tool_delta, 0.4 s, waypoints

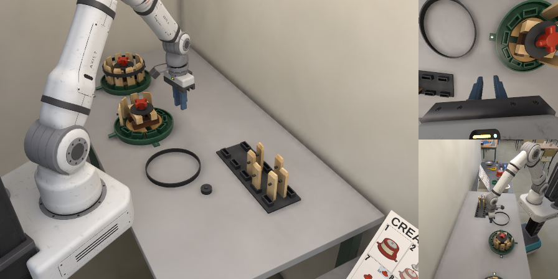R -115 758 1219, -1 100 0, -64 -1 77, 23. Base. Camera 896, -1 60 80, 100 2 0

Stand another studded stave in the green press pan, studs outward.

R491396501500500448500 B500500500
